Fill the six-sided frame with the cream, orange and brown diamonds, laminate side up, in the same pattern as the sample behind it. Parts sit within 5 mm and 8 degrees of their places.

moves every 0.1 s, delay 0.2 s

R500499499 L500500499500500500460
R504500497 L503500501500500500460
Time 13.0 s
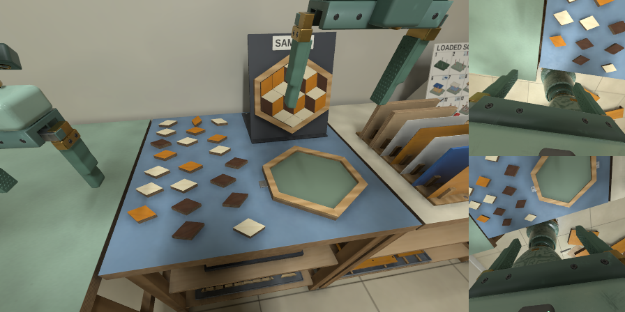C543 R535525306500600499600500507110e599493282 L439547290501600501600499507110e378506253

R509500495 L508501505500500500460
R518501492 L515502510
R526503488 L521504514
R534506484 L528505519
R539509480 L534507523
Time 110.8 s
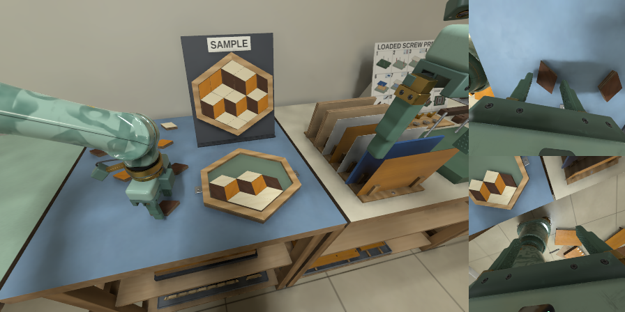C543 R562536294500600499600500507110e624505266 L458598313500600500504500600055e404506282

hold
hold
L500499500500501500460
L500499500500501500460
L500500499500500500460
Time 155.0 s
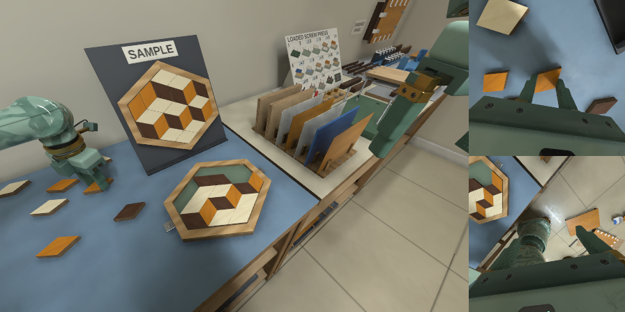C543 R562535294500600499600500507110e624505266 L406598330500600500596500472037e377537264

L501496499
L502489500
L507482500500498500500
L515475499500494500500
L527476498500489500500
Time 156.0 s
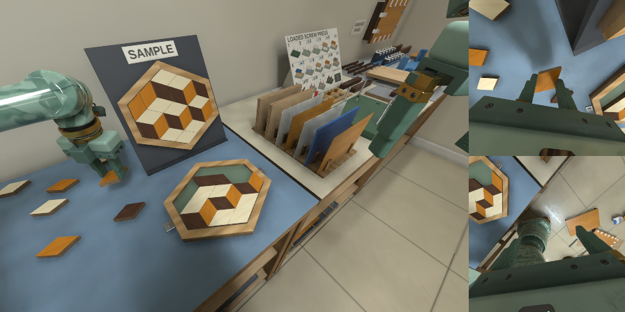C543 R562535294500600499600500507110e624505266 L428586329499600500600501502037e383529272

L546499497501482500500
L547499497501481499500
L547500496500481499500
L547499496500481500500
L543500497501483500500
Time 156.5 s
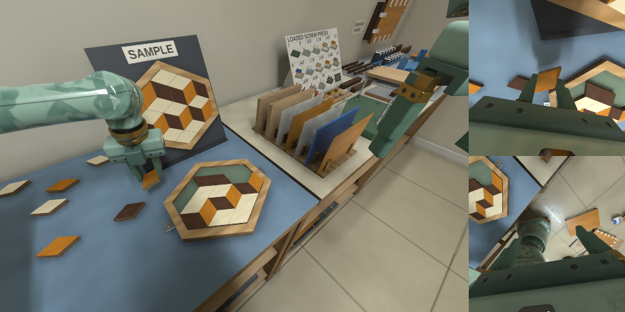C543 R562535294500600499600500507110e624505266 L454586327500600500593500536037e397523283

L536502497501485499500
L528504498501489499500
L519505498500493500500
L511505498500496500500
L504503499
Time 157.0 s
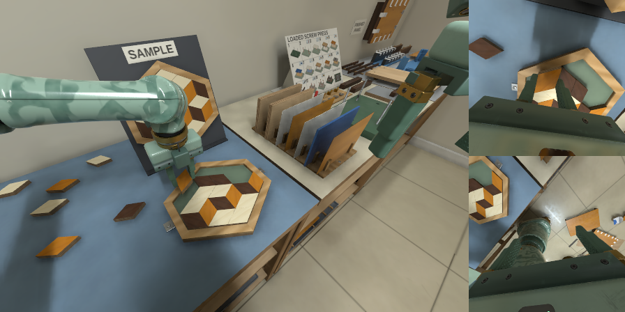C543 R562535294500600499600500507110e624505266 L472588326500600500582500558037e410520290

L501501500500499499500
L500500500
L500500499500500500500
hold
hold
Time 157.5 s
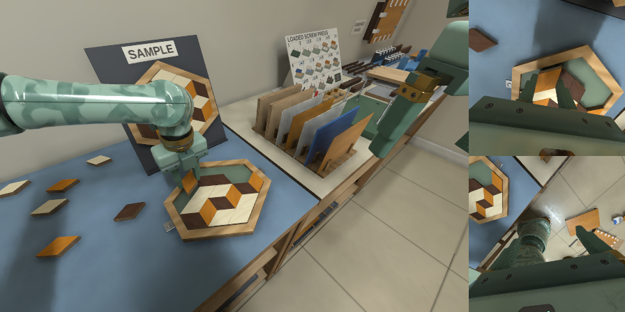C543 R562535294500600499600500507110e624505266 L473589326500600500580500560037e411521290

hold
L500503499
L499507498
L499508498
L500506499500501500500
L502503500
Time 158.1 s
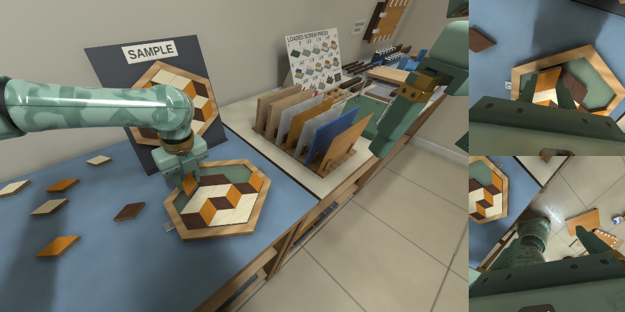C543 R562535294500600499600500507110e624505266 L473592325500600500580500559037e411522291

L503501500
L502502500
L501504500
L501503499
hold
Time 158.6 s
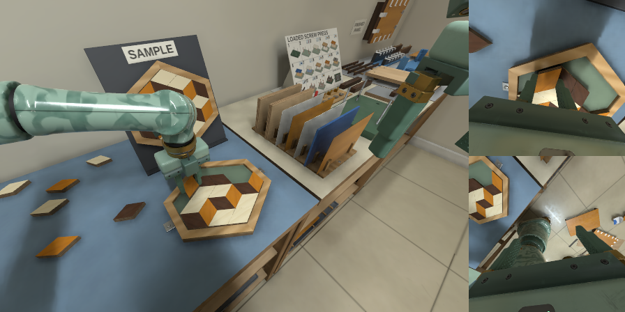C543 R562535294500600499600500507110e624505266 L474594325500600500581500559037e412524291

L501500499
L500500499
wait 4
L500499500500500500518
hold
hold
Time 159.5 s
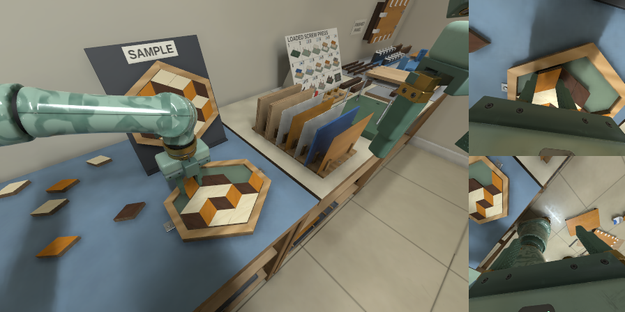C543 R562535294500600499600500507110e624505266 L474594325500600500581500559037e412524291

hold
hold
L497495499500501500500
L493489500500502500500
L482487501500506500500
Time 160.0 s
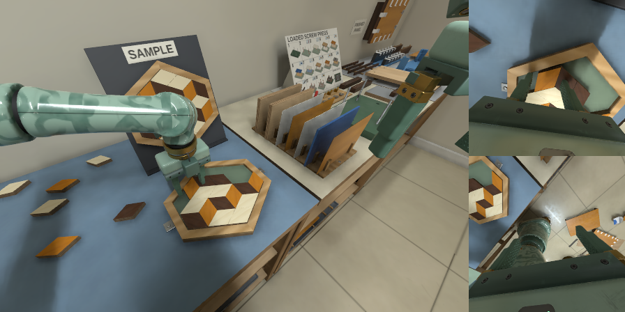C543 R562535294500600499600500507110e624505266 L474594325500600500581500559055e411523291

L470487501500510500500
L459491501500513500500
L450495502500517500500
L445498503500519500500
L444500502499518500500
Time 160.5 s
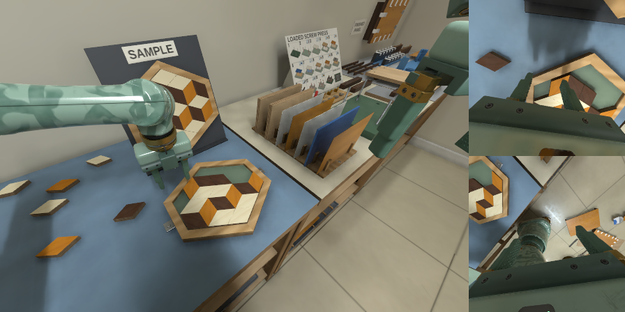C543 R562535294500600499600500507110e624505266 L458588326500600500590500543055e397524283

L444500502499518500500
L445500502500519500500
L444500502500519501500
L445499503500519501500
L445500503499519500500
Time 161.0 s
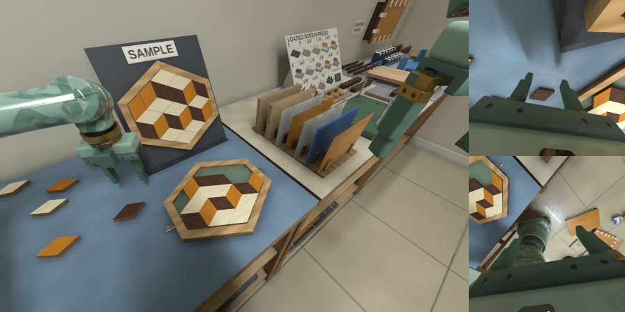C543 R562535294500600499600500507110e624505266 L428588328501600500600499509055e381530269

L445500502499518500500
L445500502500518501500
L445500503500519501500
L451503502500517500500
L460507502500514500500
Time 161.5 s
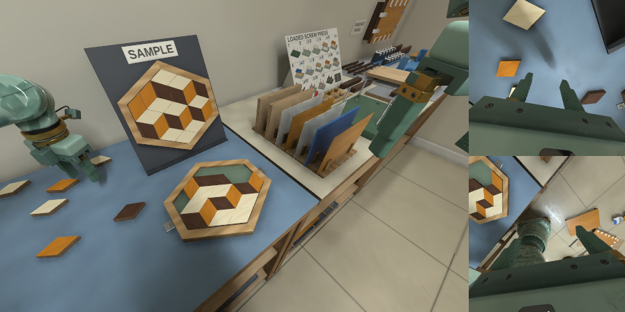C543 R562535294500600499600500507110e624505266 L397588330500600500597500474055e375534260

L473509501501509501500
L485510501501505501500
L493507500500503500500
L498503500
L500501500
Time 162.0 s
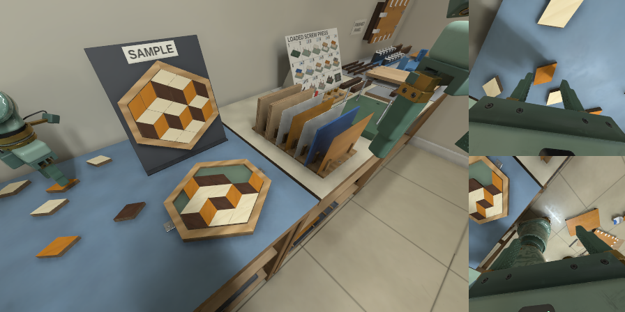C543 R562535294500600499600500507110e624505266 L381593330500600500590500456055e374537258

hold
hold
hold
hold
L500504500
L500510501
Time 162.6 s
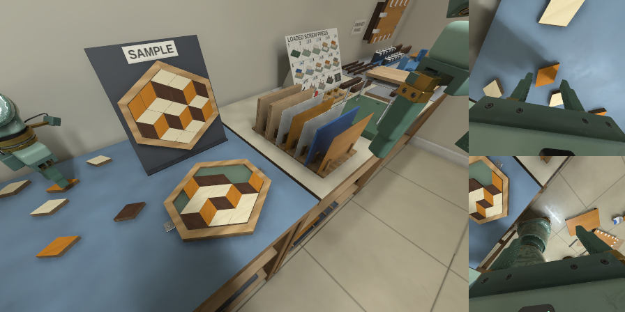C543 R562535294500600499600500507110e624505266 L380594330500600500590499456055e374537258

L500511501e501501501
L500508500
L500504499
hold
hold
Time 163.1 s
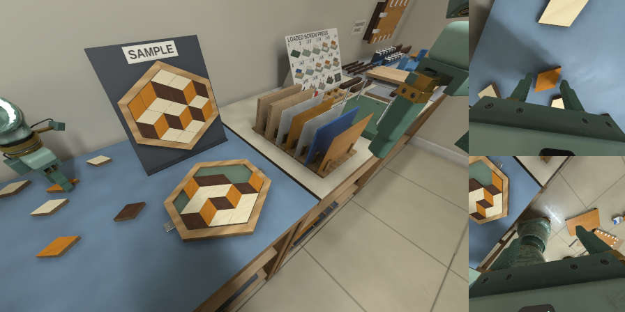C543 R562535294500600499600500507110e624505266 L380598331500600500590499456055e374538259

hold
L501499500500500500460
L501499500500500500460
L500499500500500500460
hold
L501496499
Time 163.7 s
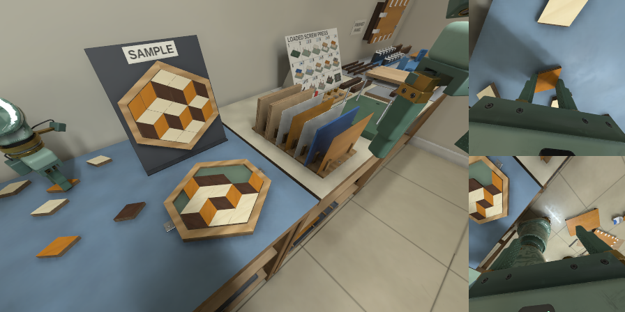C543 R562535294500600499600500507110e624505266 L380598331500600500590499456037e374538259

L502489499501499500500
L508481498501497501500
L517476496500494501500
L529477495499489500500
L542483493500485500500
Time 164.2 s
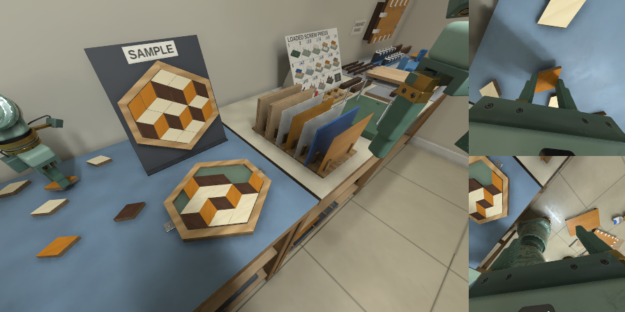C543 R562535294500600499600500507110e624505266 L382594331500600501591500458037e374537258

L551490491500482500500
L554496490500481499500
L555499490500481499500
L555500490500481499500e511490516
L555500490500481500500e514488519
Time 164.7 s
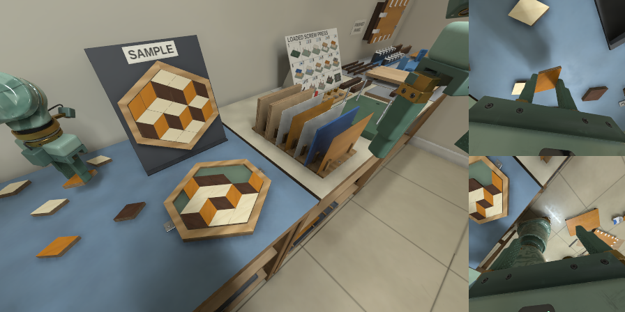C543 R562535294500600499600500507110e624505266 L408586326500600501599501488037e376531262

L554499490500481500500e517488521
L554499490500481499500
L554499490500480499500
L555500491500480500500
L555500491501481500500
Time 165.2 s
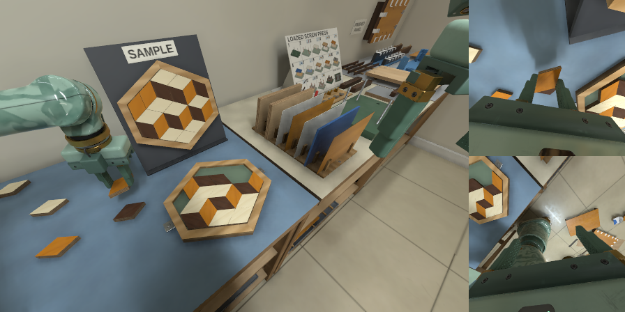C543 R562535294500600499600500507110e624505266 L437586321500600500597500524037e386524273

L550501491501483499500
L542502492500485499500
L532504494500488499500
L522505496501492500500
L512505498500495500500
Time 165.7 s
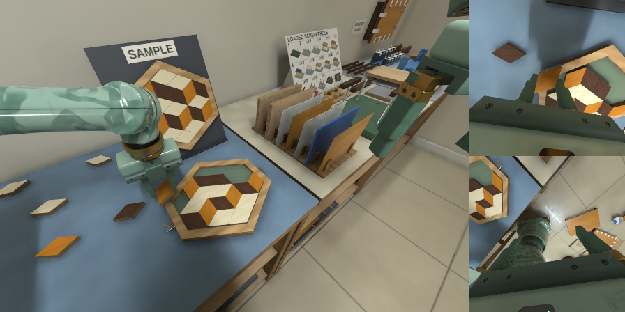C543 R562535294500600499600500507110e624505266 L464587316500600500584501554037e401519285

L505503499
hold
L500500499
hold
hold
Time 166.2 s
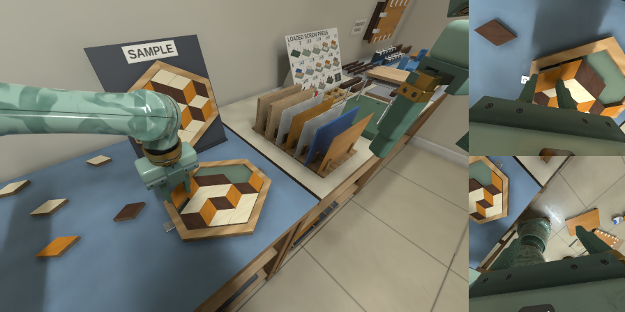C543 R562535294500600499600500507110e624505266 L469589315500600500581501559037e404519286

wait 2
L499504499
L499507498
L499508499
L500506500501500500500
L502503500
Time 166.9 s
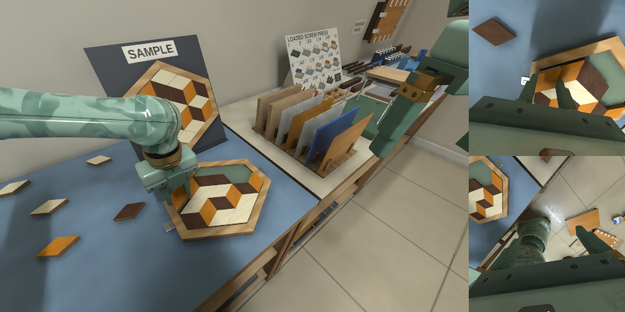C543 R562535294500600499600500507110e624505266 L468591315500600499581501559037e404520286

L504501500
L503503500
L501504500
L500503500
hold
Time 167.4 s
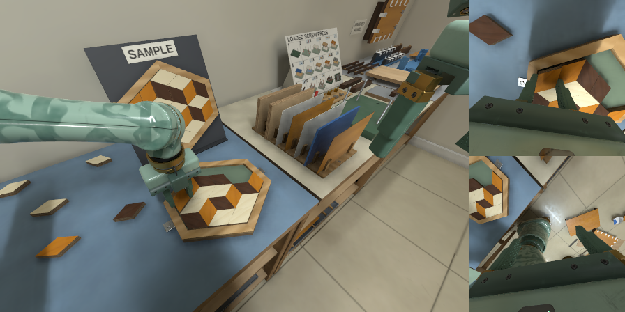C543 R562535294500600499600500507110e624505266 L469594315500600500581500559037e405522287

hold
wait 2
L500500499500500500518
hold
L500500500
hold
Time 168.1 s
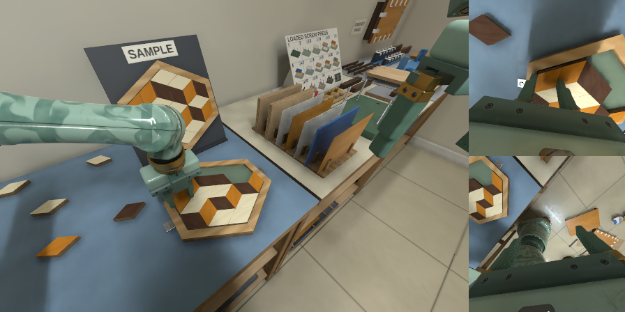C543 R562535294500600499600500507110e624505266 L469594315500600500581500559055e405522288

L498497500
L495491499500501500500
L487487499500505500500
L477486499500509500500
L465489498499512500500
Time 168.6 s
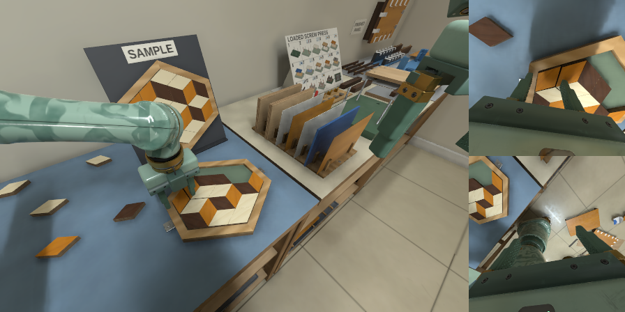C543 R562535294500600499600500507110e624505266 L468593315500600500581500559055e404521287

L456494498499515500500
L451497498500518500500
L450499498500518500500
L449499498499518500500
L449500498499518501500
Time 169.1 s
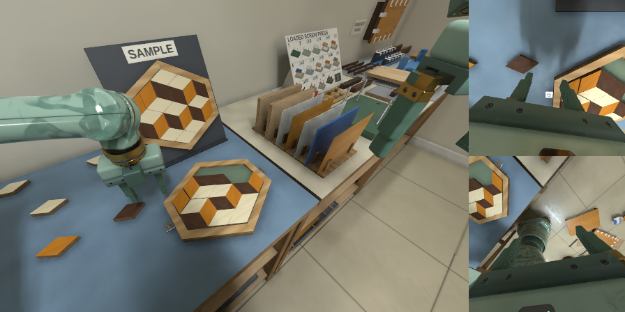C543 R562535294500600499600500507110e624505266 L449588315500600500593500537055e388523275

L449500498500518501500
L450500498500518500500
L449500498500518500500
L449500499500518500500
L450500499499518501500
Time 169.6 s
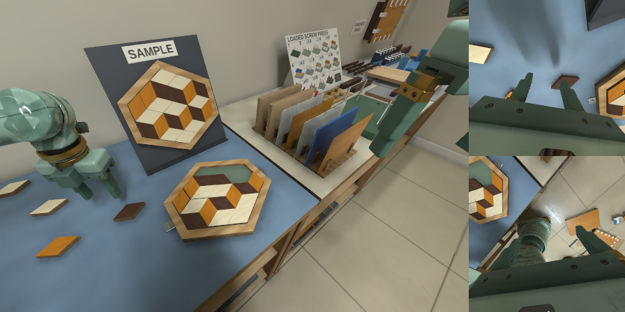C543 R562535294500600499600500507110e624505266 L418588314501600500600499500055e372530255

L450501498499518501500
L454503498500517500500
L461506499500514500500
L471509499500510501500
L482510499500507501500
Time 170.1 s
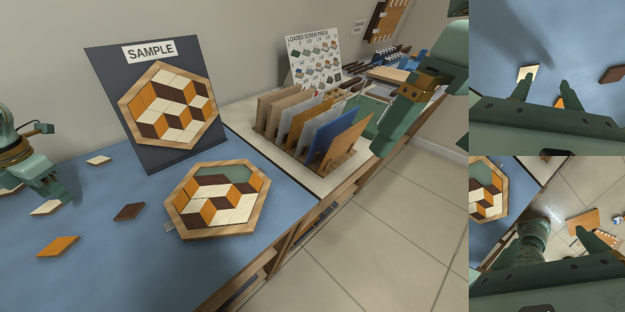C543 R562535294500600499600500507110e624505266 L391589313501600500595499468055e368534244

L491507499
L497504500
L500502500
hold
hold
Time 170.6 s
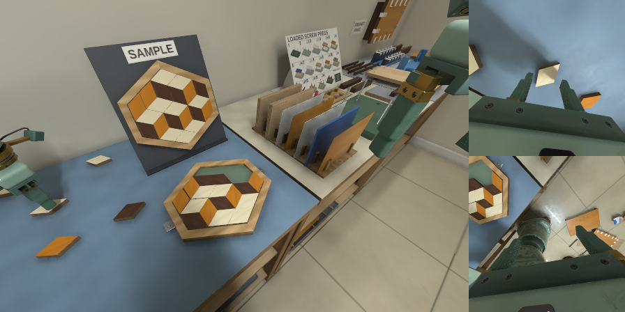C543 R562535294500600499600500507110e624505266 L384593313500600500592500460055e367535243

hold
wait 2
L500505499
L500510499
L500511499
L500509499
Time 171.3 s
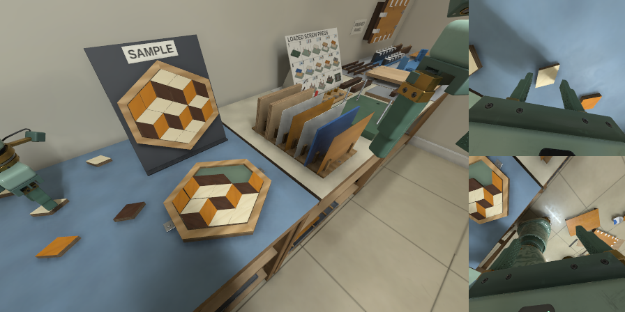C543 R562535294500600499600500507110e624505266 L384595313500600500592500460055e367536243

hold
hold
hold
L500500500500500500460
L500500500500500500460
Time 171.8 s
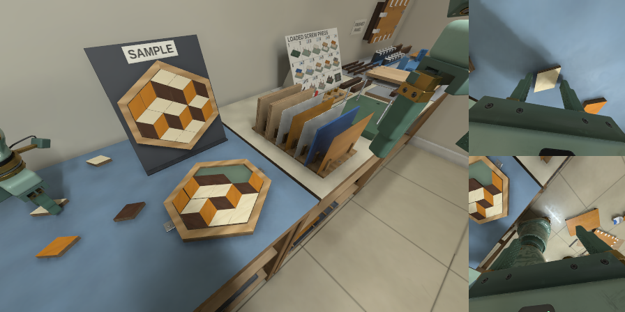C543 R562535294500600499600500507110e624505266 L384598313500600500592500460055e367537243

L500499500500500500460
L500499500501500500490
L501496500501500500490
L502489500500500500490
L507481501
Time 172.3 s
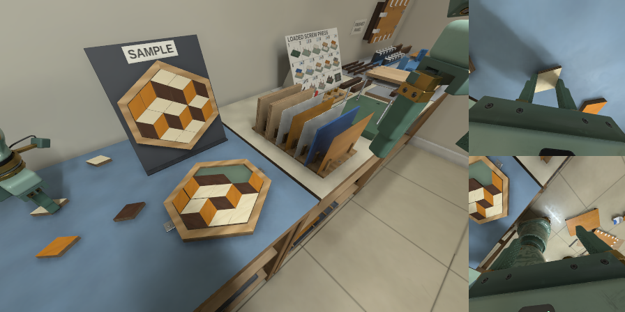C543 R562535294500600499600500507110e624505266 L384598313500600500592500460037e367537243

L516476502
L529477505
L543482508
L551489510e511488526
L554496510
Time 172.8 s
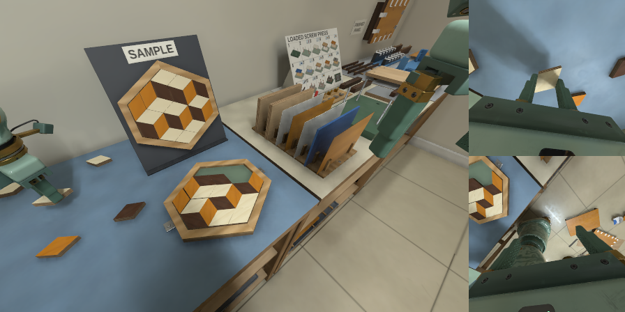C543 R562535294500600499600500507110e624505266 L397587316500600500592500460037e369533248

L555499510
L555500509
L555499510
L555499510
L554499510
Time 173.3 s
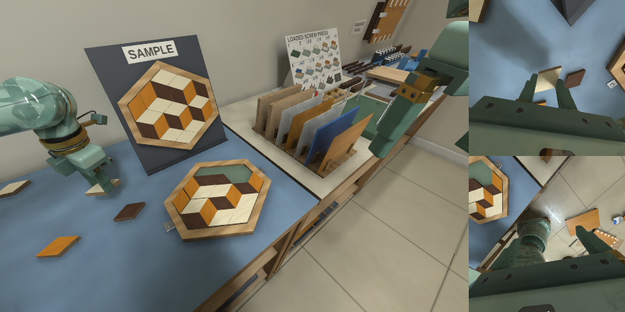C543 R562535294501600499600500507110e624505266 L427586321500600499592500460037e379529267

L554500510
L555500509501500500500
L555499509
L554499510
L554499510501500499500
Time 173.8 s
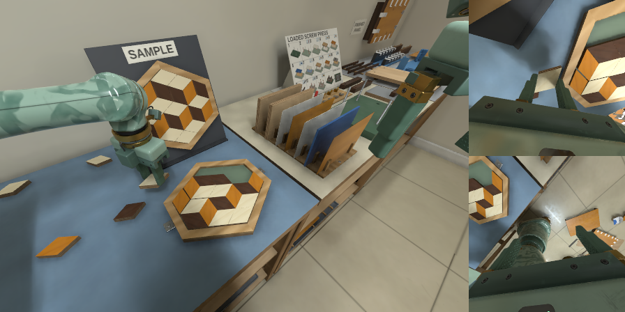C543 R562535294500600499600500507110e624505266 L457586326499600499592501460037e398526284

L555499510
L555499510
L555499511
L554500511
L550501509
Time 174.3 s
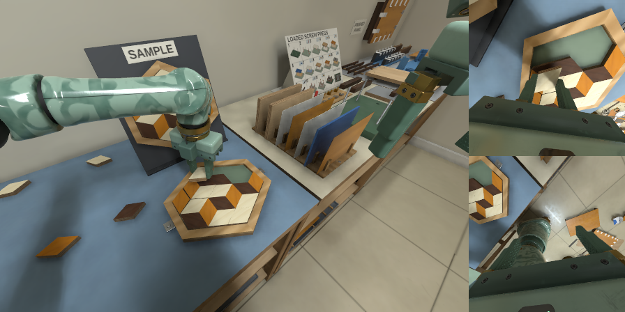C543 R562535294500600499600500507110e624505266 L487586332500600499592500460037e425525296

L543502508
L532504506
L520505504
L511505503
L504503502
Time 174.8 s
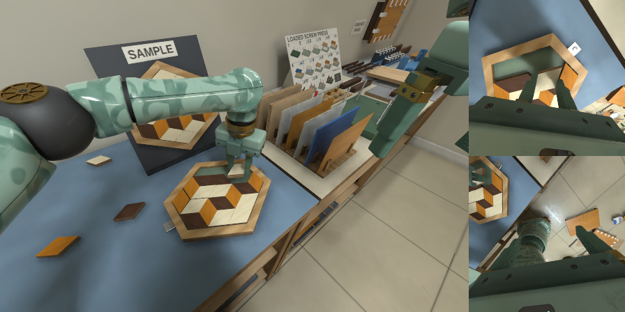C543 R562535294500600499600500507110e624505266 L508588335500600499592500460037e446528298

L501501500
L500500500501500500500
hold
hold
hold
